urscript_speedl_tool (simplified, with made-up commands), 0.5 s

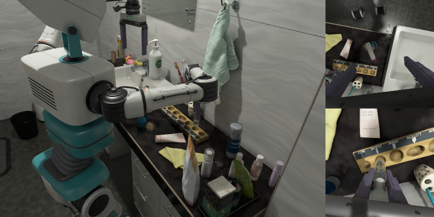R 206 665 1020, 17 98 2, -11 0 99, 31. L -130 349 1119, 0 100 0, -77 0 64, 128. Base. Camera 778, 2 52 85, 100 -3 0

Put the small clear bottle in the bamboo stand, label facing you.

right: speedl(in_tool([0.012, 0.000, 0.069, 0.00, 0.00, -0.01]), a=5)
right: rq_move(196)
left: speedl(in_tool([0.000, 0.000, 0.000, 0.00, 0.00, 0.00]), a=5)
left: rq_move(0)
set_base([0.000, 0.000, 0.000])
